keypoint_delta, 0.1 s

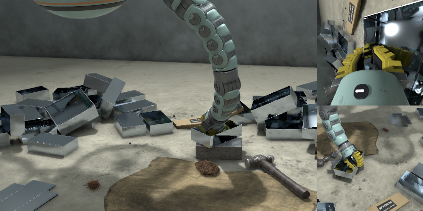R 156 672 1768, -20 66 72, 59 67 -44, 8. Camera 752, -1 31 95, 100 4 0

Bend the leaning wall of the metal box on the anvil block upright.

R490501506514511495507501499
